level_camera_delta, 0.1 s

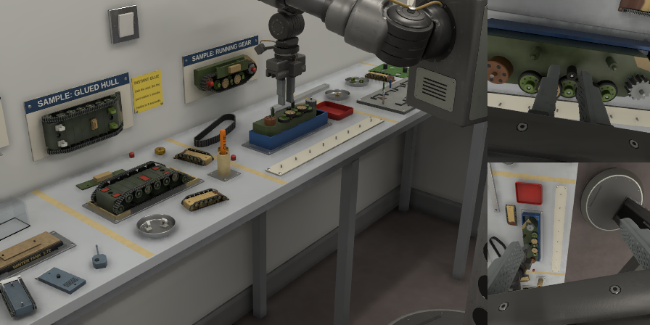R 427 187 1787, 0 100 0, 92 0 -40, 110. L 107 587 1684, 0 100 0, 73 0 68, 22. Base. Camera 694, -1 42 91, 100 2 0

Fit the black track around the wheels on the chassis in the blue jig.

R500500500 L471495492500526500500
